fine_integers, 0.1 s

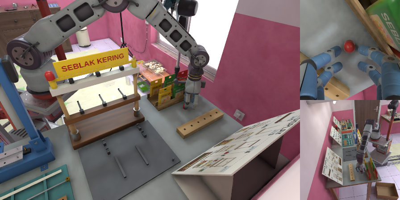R 940 199 34, 3 1 -100, -18 98 0, 31, tips 18 -23 147, 18 23 147, -18 23 146, -18 -24 146. Base. Camera 946 -460 572, -24 73 -64, 95 32 1
94023,19853,3423,-2794,30997,47,3060,1821,-2318,14669,1842,2342,14666,-1842,2319,14644,-1842,-2369,14639,0,0,0

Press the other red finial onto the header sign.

94024,19853,2023,-2792,30988,50,3036,1821,-2378,14664,1842,2362,14669,-1842,2413,14689,-1842,-2398,14634,3,-3,-1
